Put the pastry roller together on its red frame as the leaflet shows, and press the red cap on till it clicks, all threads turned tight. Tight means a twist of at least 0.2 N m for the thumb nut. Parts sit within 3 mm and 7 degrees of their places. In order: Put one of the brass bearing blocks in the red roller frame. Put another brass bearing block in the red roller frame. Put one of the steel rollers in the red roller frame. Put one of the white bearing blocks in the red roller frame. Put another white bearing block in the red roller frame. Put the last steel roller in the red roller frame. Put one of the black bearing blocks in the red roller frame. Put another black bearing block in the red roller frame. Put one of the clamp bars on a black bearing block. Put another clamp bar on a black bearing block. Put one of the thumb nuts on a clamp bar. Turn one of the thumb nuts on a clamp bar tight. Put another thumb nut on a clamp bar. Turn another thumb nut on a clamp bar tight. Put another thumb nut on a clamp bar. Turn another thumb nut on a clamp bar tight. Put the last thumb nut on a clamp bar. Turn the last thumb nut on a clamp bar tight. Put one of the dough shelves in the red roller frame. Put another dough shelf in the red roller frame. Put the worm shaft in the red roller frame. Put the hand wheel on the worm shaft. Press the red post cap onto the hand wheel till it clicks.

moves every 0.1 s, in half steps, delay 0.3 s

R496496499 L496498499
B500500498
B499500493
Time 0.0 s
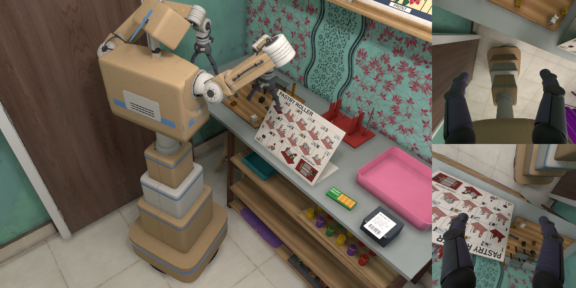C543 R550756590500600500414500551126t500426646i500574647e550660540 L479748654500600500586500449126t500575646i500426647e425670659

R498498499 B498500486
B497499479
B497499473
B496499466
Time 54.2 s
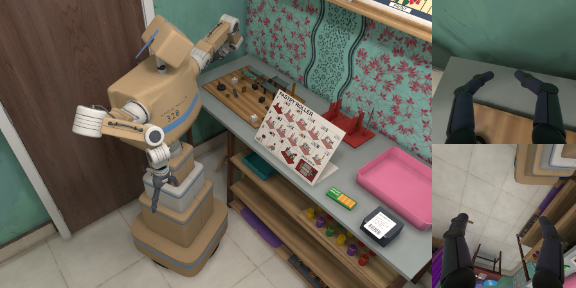C543 R446777472500600500549500587126t500426646i500574647e396681472 L485811767448579532562510578037t500527646i500474646e510712708

L549494454466506471500
L549496454466506471500
L549496454466508471500
L549496454467508469500
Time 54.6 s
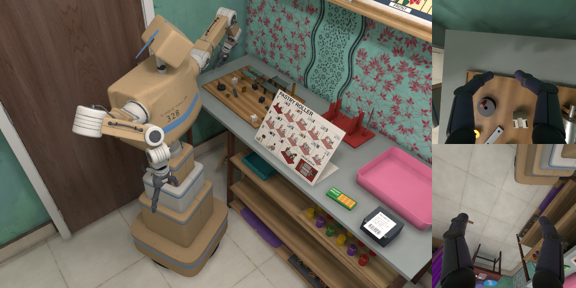C543 R446777472500600500549500587126t500426646i500574647e396681472 L497811756467594512568515572037t500527646i500474646e505704708

L552496453468508467500
L552496453469508465500
L551498455470508466500
L549498454470506466500
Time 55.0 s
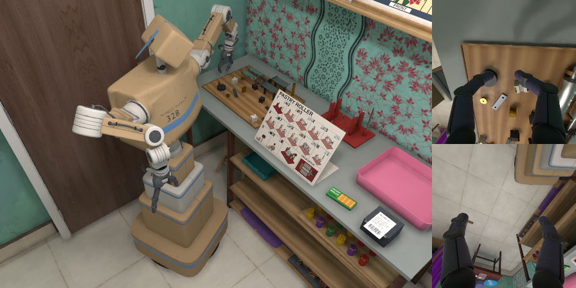C543 R446777472500600500549500587126t500426646i500574647e396681472 L509811746488599489576516564037t500527646i500474646e498702711

L549498454470506466500
L549498454470506466500
L542498459475506471500
L535502464479506475500
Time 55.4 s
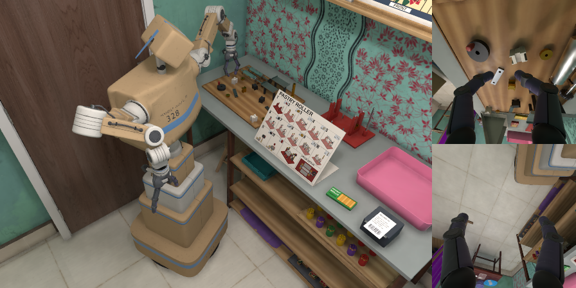C543 R446777472500600500549500587126t500426646i500574647e396681472 L519811737508595471581511557037t500527646i500474646e492705714

L525506475485504481500
L515514485491500486500
L507518490
L502516496499500497500
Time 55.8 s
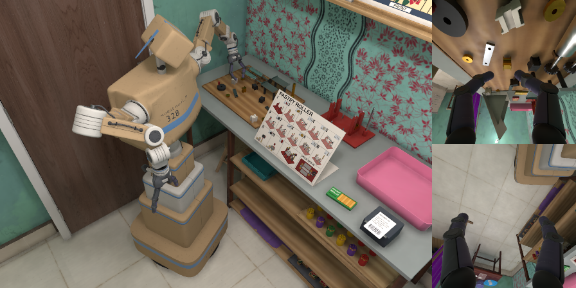C543 R446777472500600500549500587126t500426646i500574647e396681472 L530811727525584453586503551037t500527646i500474646e486713718

L498514499
L498510499
L498506499
hold
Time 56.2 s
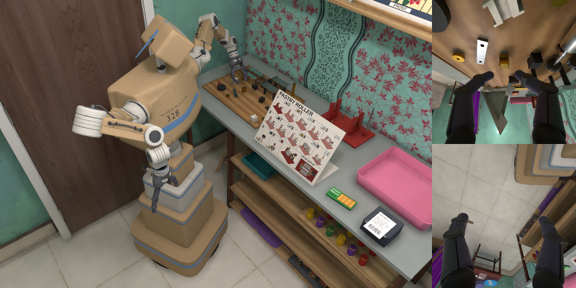C543 R446777472500600500549500587126t500426646i500574647e396681472 L533815725530580449586500551037t500527646i500474646e485719719

hold
hold
hold
hold
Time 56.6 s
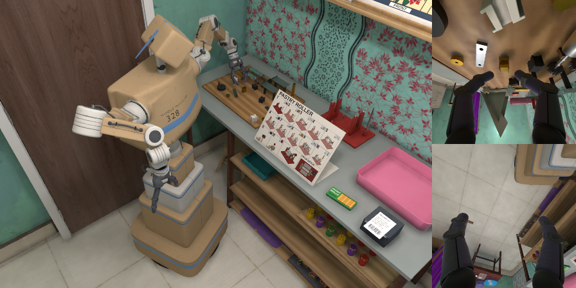C543 R446777472500600500549500587126t500426646i500574647e396681472 L533817725530580449586500551037t500527646i500474646e485720719

L497496501
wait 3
L502512492500496500500
L507526483500490500500
L509532480
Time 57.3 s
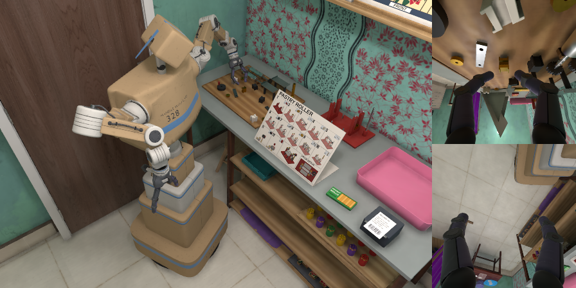C543 R446777472500600500549500587126t500426646i500574647e396681472 L533817725530581449586500551037t500527646i500474646e485720719

L509530480
L508522484
L507514488
L502508492
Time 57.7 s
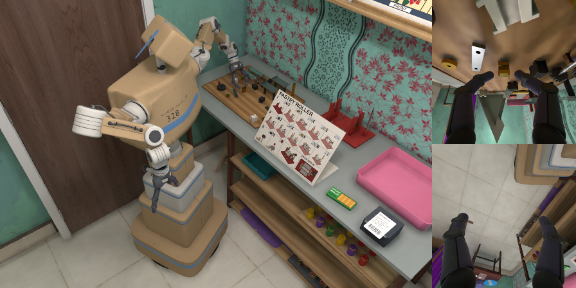C543 R446777472500600500549500587126t500426646i500574647e396681472 L535824722532580450584500555037t500527646i500474646e486724719

L501504494
L499502497
hold
hold
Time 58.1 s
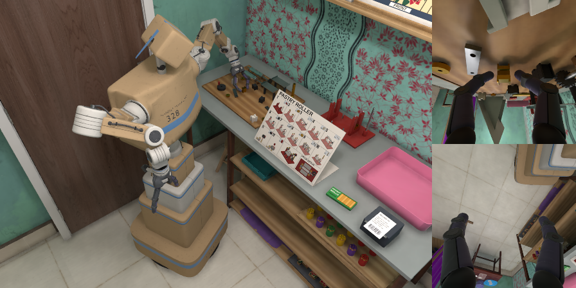C543 R446777472500600500549500587126t500426646i500574647e396681472 L536826720532580450584500555037t500527646i500474646e487726719

hold
Lt500489500i500511500
hold
Lt500489500i500511500
Lt500499499i500503499
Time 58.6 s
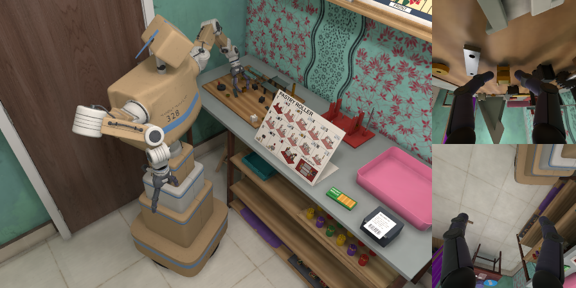C543 R446777472500600500549500587126t500426646i500574647e396681472 L536827720532581450584500555033t500525646i500475646e487726719

Lt500494497i500511495
Lt500488494i500520491
L496484498t500485494i500521491
L496462498t500485494i500521491
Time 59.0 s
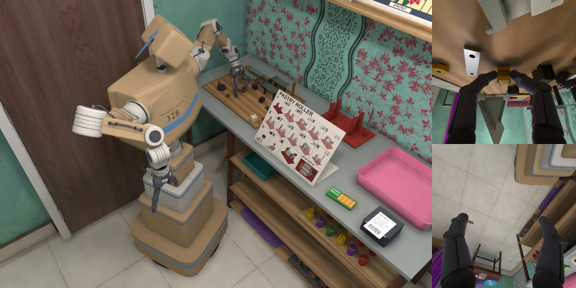C543 R446777472500600500549500587126t500426646i500574647e396681472 L536827720532581450584500555021t500519646i500482647e487726719

L497440501500498500500
L501426507502494501500
L501434519505486503500
L502456535510474507500
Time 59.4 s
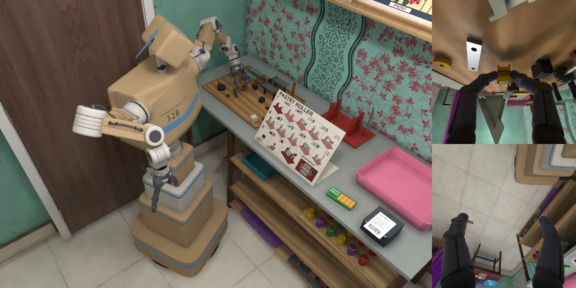C543 R446777472500600500549500587126t500426646i500574647e396681472 L536820720532581451583500555018t500517645i500483646e486720719

L500476552513460514500
L492488566516448520500
L481494569516440525500
L466494568517432527500
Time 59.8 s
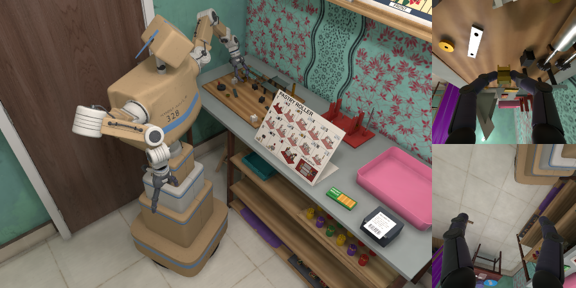C543 R446777472500600500549500587126t500426646i500574647e396681472 L537811727535586464571500570018t500517645i500483646e482710717

L450494560514428533500
L434496547512424538500
L423498529505420541500
L417496508499416545500
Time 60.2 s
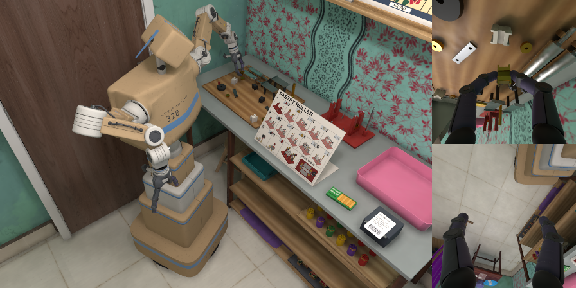C543 R446777472500600500549500587126t500426646i500574647e396681472 L530811742528596490530502595018t500517645i500483646e482704716

L416496483491414543500
L422498459485414542500
L435500438479416539500
L455500424473420533500
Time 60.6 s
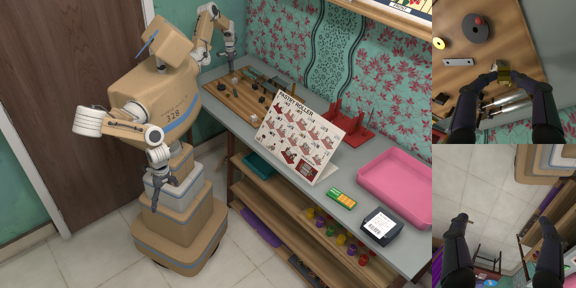C543 R446777472500600500549500587126t500426646i500574647e396681472 L513811745499600498468502595018t500517645i500483646e485702714

L472500412469422529500
L492500409468428522500
L511502411468432517500
L525502416467436512500
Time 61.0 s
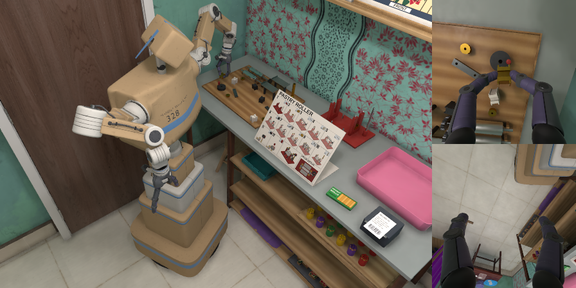C543 R446777472500600500549500587126t500426646i500574647e396681472 L502811730482595474419501559018t500517645i500483646e485705715

L539500423467440507500
L549500429469442504500
L557500440470446500500
L566500449471448496500
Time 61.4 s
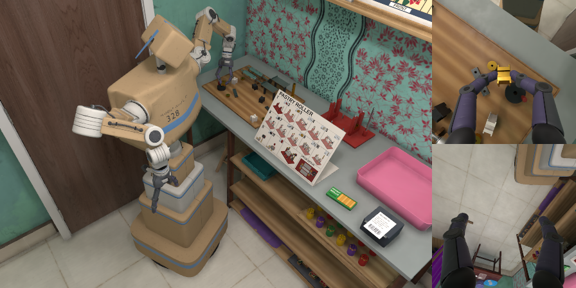C543 R446777472500600500549500587126t500426646i500574647e396681472 L508812712493585447401500514018t500517645i500483646e480712718

L573500457472450492500
L577500466475452491500
L576502477478456490500
L569506485481460490500
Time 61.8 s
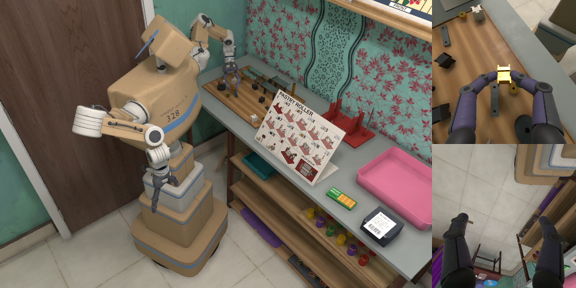C543 R446777472500600500549500587126t500426646i500574647e396681472 L522812701517573433403500476018t500517645i500483646e471724720

L557514492487468491500
L539524496490480493500
L522530498494488494500
L507530499
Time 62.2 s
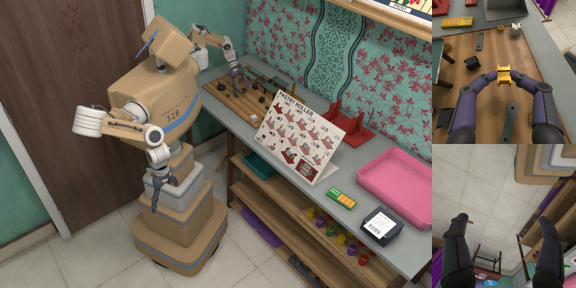C543 R446777472500600500549500587126t500426646i500574647e396681472 L536814697538563432413500451018t500517645i500483646e467735720

L498526499
L498518499
L498512499
L498508499
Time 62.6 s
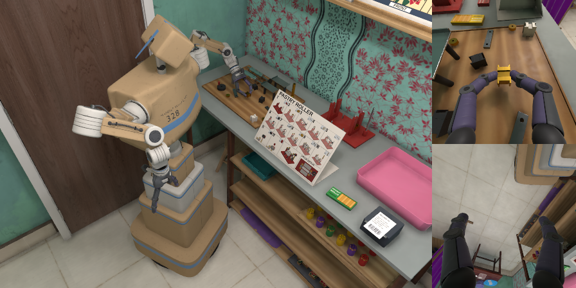C543 R446777472500600500549500587126t500426646i500574647e396681472 L540821697544559433417500445018t500517645i500483646e467743719

hold
L497498501
hold
hold
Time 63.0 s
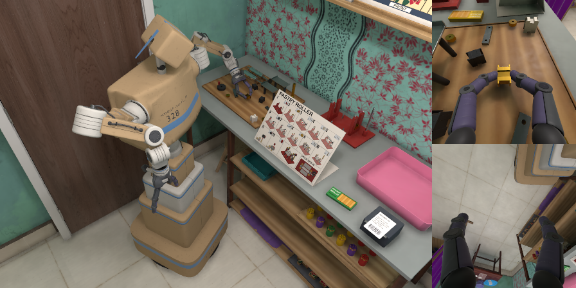C543 R446777472500600500549500587126t500426646i500574647e396681472 L540824697545559433417500445018t500517645i500483646e469745719

hold
L498508499
L499516497
L499516497499502497500
L498514499
L498510499
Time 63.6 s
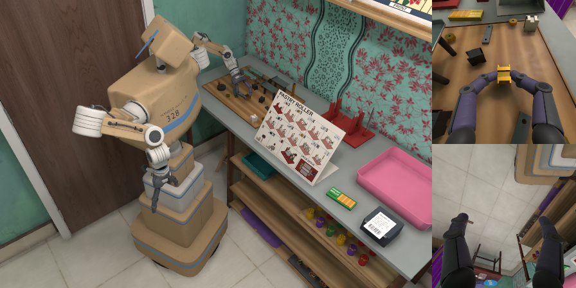C543 R446777472500600500549500587126t500426646i500574647e396681472 L540825697545559433417500445018t500517645i500483646e469746719

L498506499
hold
hold
Lt500489496i500516494
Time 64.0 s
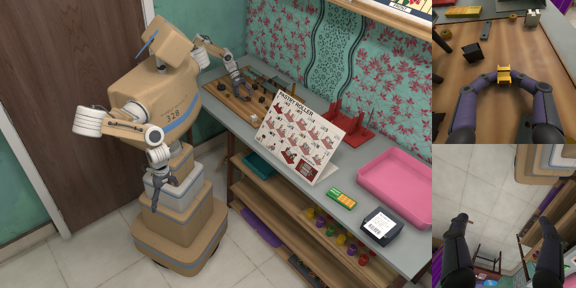C543 R446777472500600500549500587126t500426646i500574647e396681472 L540829697545558432416501446018t500517645i500483646e471749718

L500498500498500499500t500496499i500506499
Lt500501500i500499500
Lt500503500i500497500
Lt500505500i500495500
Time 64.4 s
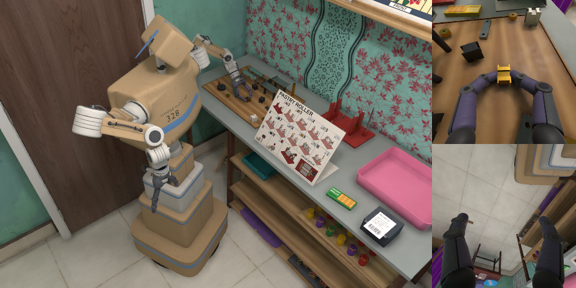C543 R446777472500600500549500587126t500426646i500574647e396681472 L540829697545558432416501446018t500517645i500483646e471749718

Lt500508500i500492500
Lt500508500i500494500
Lt500507501
Lt500505501
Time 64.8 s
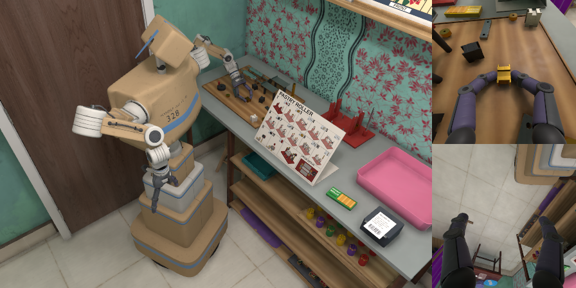C543 R446777472500600500549500587126t500426646i500574647e396681472 L541829697545558432416500446024t500521645i500480646e472749718

hold
L495496502
L490486510
L485472519t500499500
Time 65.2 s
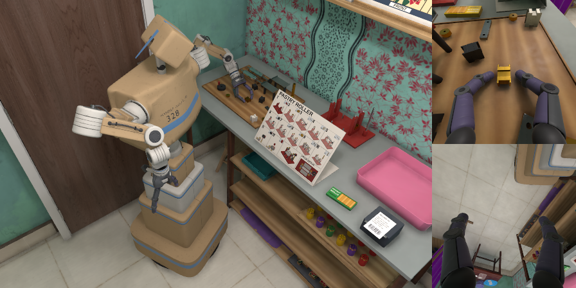C543 R446777472500600500549500587126t500426646i500574647e396681472 L541829697545558432416500446039t500529646i500474646e472749718

L485450519503502499500t500497500
L489434512505504496500
L494436503516514488500t500498500
L499448497527526478500t500499500
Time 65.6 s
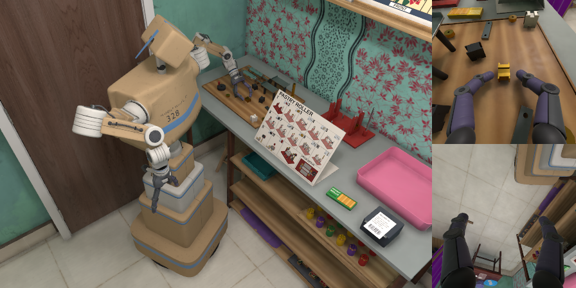C543 R446777472500600500549500587126t500426646i500574647e396681472 L538824700545558432416501446039t500529646i500474646e470745719

L502464492545544467500
L505480491558560459500
L506488489564570457500e515448501
L507488488565578458500
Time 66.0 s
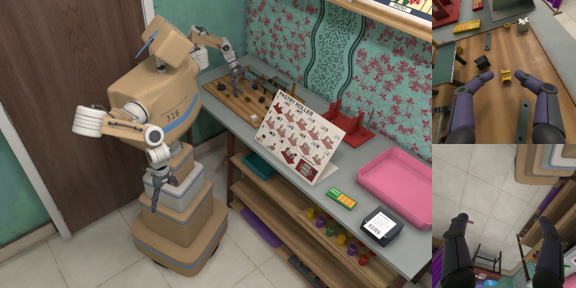C543 R445777472500600500549500587126t500426646i500574647e396681472 L538813700541566437409524466037t500527646i500474646e466733720

L504490488564584461500
L505490487562590465500
L506492489556592471500
L509492491553592476500
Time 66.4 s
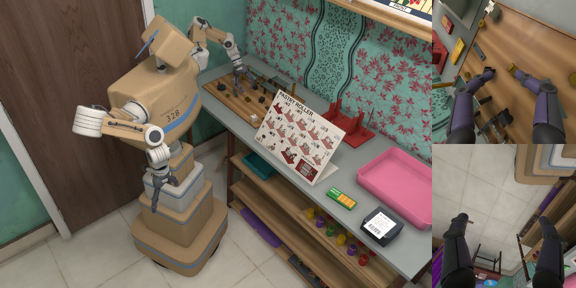C543 R446777472500600500549500587126t500426646i500574647e396681472 L539812699532581451422552535037t500527646i500474646e471722720

L514492496552596480500e553472490
L515494497549600485500e556482489
L515494497543602491500e562486485
L514494496540604497500e562494485
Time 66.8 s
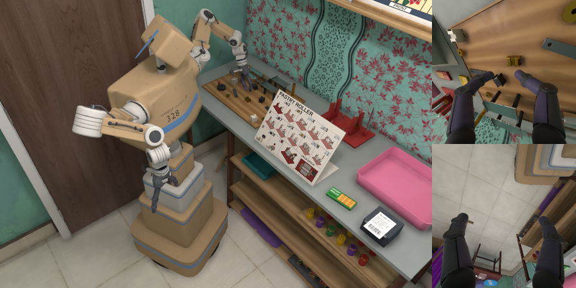C543 R446777472500600500549500587126t500426646i500574647e396681472 L541811697522592467470539587037t500527646i500474646e478714719

L507494495536598501500
L498494492530592503500
L487500491524574506500
L481504492517556507500
